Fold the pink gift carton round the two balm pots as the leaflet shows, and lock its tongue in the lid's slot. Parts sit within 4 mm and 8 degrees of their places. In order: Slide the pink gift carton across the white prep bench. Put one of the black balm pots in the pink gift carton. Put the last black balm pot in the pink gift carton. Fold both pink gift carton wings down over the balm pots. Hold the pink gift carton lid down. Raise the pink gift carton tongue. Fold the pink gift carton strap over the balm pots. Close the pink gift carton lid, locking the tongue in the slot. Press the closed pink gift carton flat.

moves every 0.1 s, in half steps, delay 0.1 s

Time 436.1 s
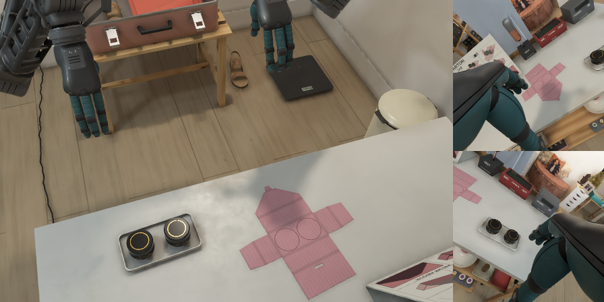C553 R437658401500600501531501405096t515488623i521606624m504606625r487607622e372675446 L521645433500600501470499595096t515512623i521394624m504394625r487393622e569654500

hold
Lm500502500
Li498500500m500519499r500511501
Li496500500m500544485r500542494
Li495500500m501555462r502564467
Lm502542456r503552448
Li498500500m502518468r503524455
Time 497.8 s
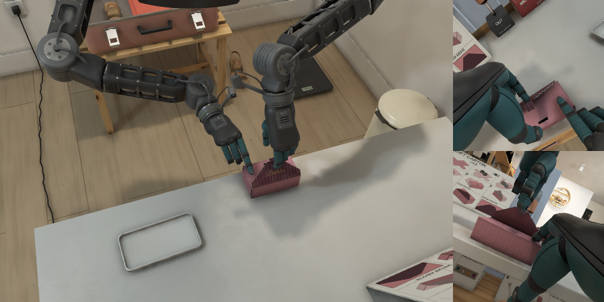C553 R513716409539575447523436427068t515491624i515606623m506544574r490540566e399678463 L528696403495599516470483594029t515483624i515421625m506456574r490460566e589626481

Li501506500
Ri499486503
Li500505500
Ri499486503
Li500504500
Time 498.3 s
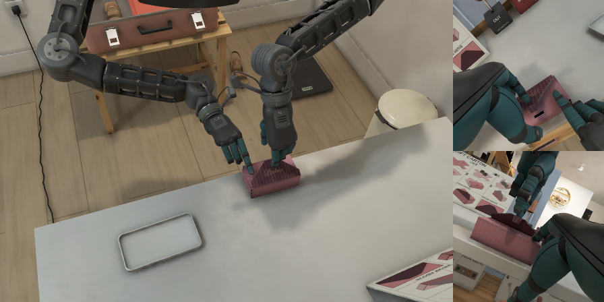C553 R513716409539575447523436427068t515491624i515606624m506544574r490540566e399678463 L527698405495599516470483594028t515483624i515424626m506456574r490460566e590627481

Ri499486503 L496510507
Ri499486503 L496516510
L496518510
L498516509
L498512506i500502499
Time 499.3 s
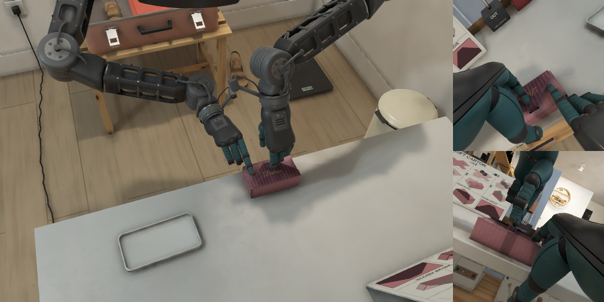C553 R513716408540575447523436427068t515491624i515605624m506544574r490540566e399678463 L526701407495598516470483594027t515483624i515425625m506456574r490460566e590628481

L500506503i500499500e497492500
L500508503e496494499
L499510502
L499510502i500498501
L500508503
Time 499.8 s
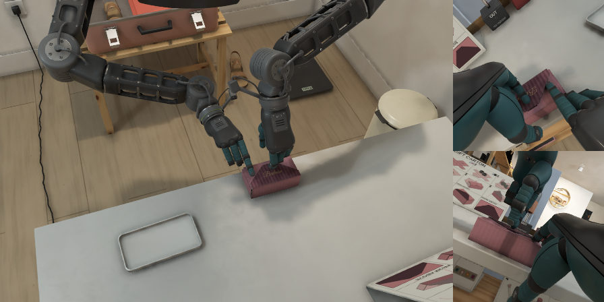C553 R513716407540575446523435427068t515491624i515605624m506544574r490540566e399679463 L526703407494598516470483594027t515483624i515426625m506456574r490460566e589628481

Ri500487503
Li500496501
Li500495501
R499520502 L499506504
R499508502e504488495 L499500504i500494500
R497496503i500488503e501480493 L502494504i500494500
R493488502513500503500i499490502 L516490506499500504500i500495500
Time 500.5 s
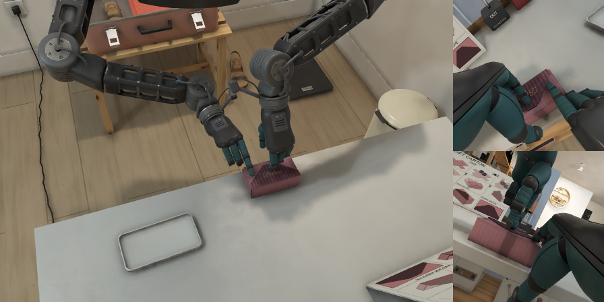C553 R513715407539575447523436427067t515491624i515603625m506544574r490540566e399678463 L527703407495599516470483594027t515483624i515425626m506456574r490460566e590628481

R484484500516498503500i499493501 L532490512496498510500i500501500
R474482496521496500500i499498500 L554496521495496517500i500503500
R467484492527494500500i499503499 L570500524493496523500
R468486491527494500500i499506498 L575506523492496525500
R473492492524494500500i499509497e470464498 L568510522492496522500
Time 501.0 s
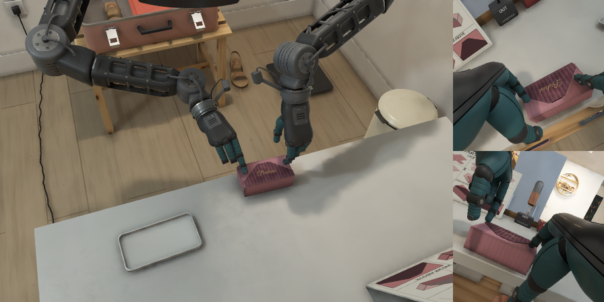C553 R508711406540582460526448419062t515491624i515592627m506544574r490540566e393671462 L537701410483598513470483594028t515483624i515423626m506456574r490460566e601632492

R483510495517496499500i500509497e482480500 L545524515495498514500
R490524496 L520536507
R503526503 L497532497
R514520505i501505499 L484520494
R517510505 L484508494
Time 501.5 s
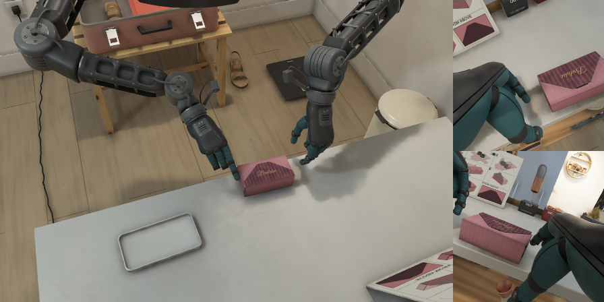C553 R504714406542586471528458414064t515491624i515598626m506544574r490540566e390668462 L546707413472596509470483594028t515483624i515423626m506456574r490460566e609638503

R513502503i501505499 L490502496
R510500504 L491500498
R507500504i500502499 L491500498
R506500502
hold
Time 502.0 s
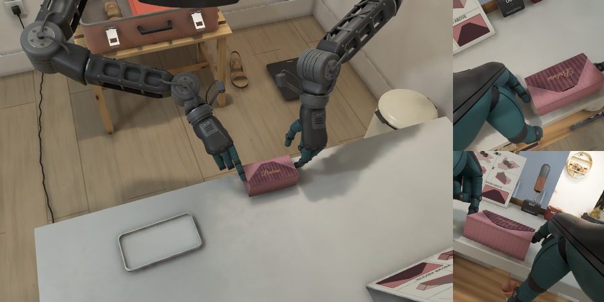C553 R508715407542586471528458414067t515491624i515603625m506544574r490540566e393670462 L543708412472596509470483594028t515483624i515423626m506456574r490460566e607638500

hold
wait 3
L501500498
Ri501500500
L500500497
hold
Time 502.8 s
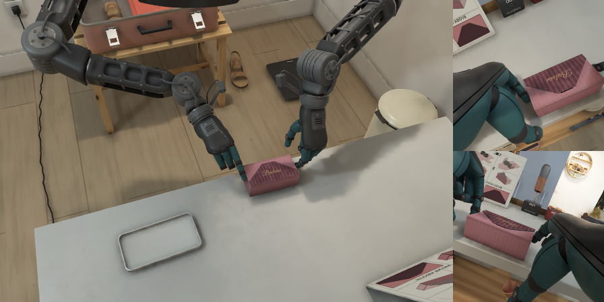C553 R508715407542586471528458414067t515491624i515603624m506544574r490540566e393670462 L543708412472596509470483594028t515483624i515423626m506456574r490460566e607638500

Ri501498500
R496500499i500497501 L503500503
R481494494i500496501 L517496507e505494512
R465486491i500499501 L532488512
R459462496i500502500e459470504 L532466518
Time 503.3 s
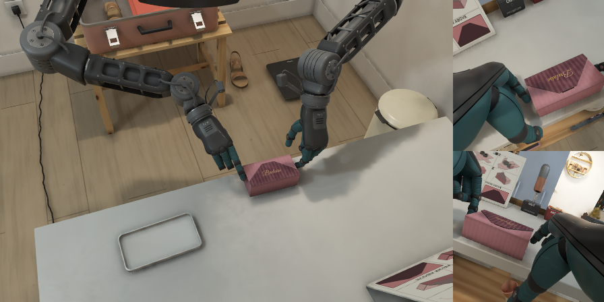C553 R507714407542586471527458414065t515491624i516600625m506544574r490540566e391669462 L544708412472596509470483594028t515483624i515423626m506456574r490460566e607637501

R458438503e455452503 L526446522
R458420508e452448506 L519430524
R458414511e455446509 L517420526
R461410514e455444511 L515416529
R464416514e463448512 L513422525
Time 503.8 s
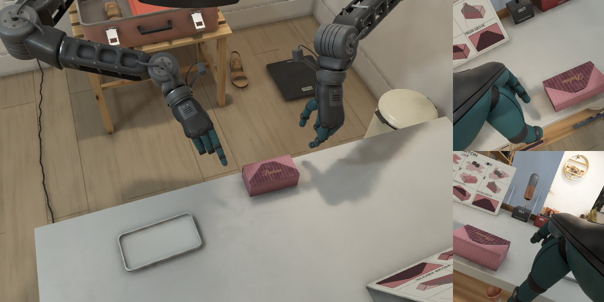C553 R495698407542586471527457414066t515491624i516602625m506544574r490540566e380658464 L551692418472596508470483594028t515483624i515423626m506456574r490460566e612637511

R478450507 L508452515
R493482502
hold
hold
hold
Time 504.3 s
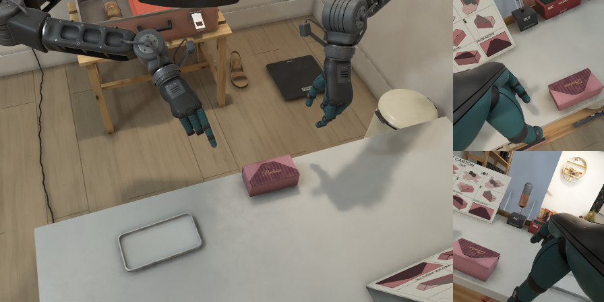C553 R490686409542586471528458414066t515491624i516602625m506544574r490540566e374651465 L553682421472596509470483594028t515483624i515423626m506456574r490460566e613636515

hold
L500500500
hold
hold
hold
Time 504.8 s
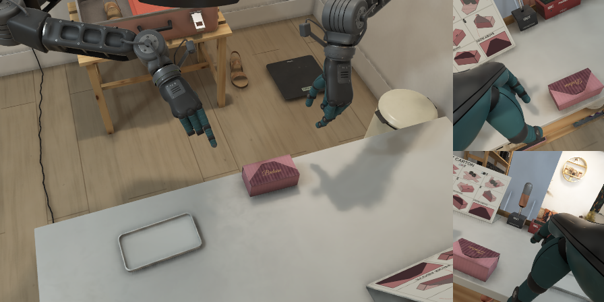C553 R490686409542586471528458414066t515491624i516602625m506544574r490540566e374651465 L553682421472596509470483594028t515483624i515423626m506456574r490460566e613636515

hold
hold
hold
hold
hold
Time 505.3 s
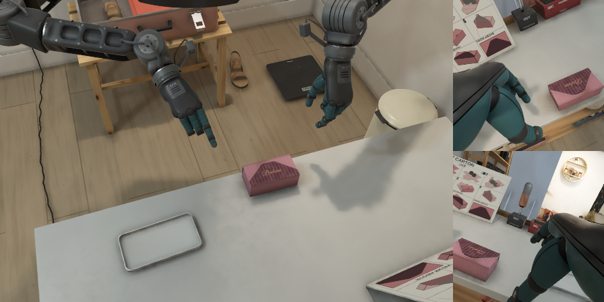C553 R490686409542586471528458414066t515491624i516602625m506544574r490540566e374651465 L553682421472596509470483594028t515483624i515423626m506456574r490460566e613636515

done
